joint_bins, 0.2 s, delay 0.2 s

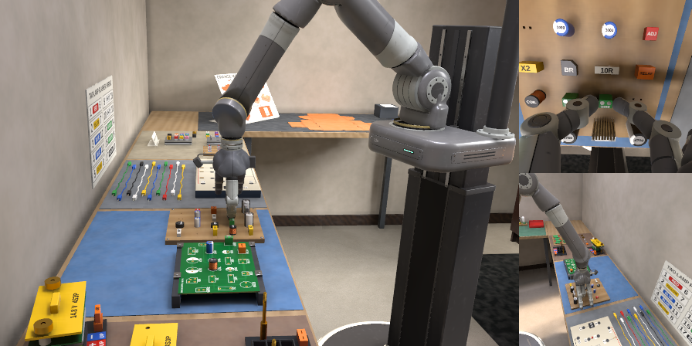R joints 4 44 -19 110 17 36 59, 536 -174 30, 0 0 -100, -34 -94 0, 18, tips 0 -22 176, 30 124 157, 0 20 178, -30 125 157. Torso joints 803. Base. Camera 1043 994 518, -43 -85 -29, -90 44 3

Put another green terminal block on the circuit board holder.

127 127 127 128 127 129 128 1 128 130 128 128 124 131 128 126 127 128 125 130 128 128 128 128
